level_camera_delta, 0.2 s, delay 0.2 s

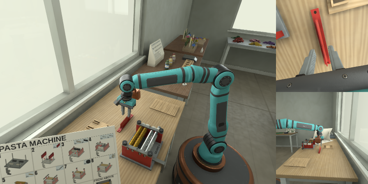R -39 660 793, 0 100 0, -90 0 43, 31. Base. Camera 740, 3 53 85, 100 -6 0

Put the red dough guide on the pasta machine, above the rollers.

R500507500500500500495 B500500500
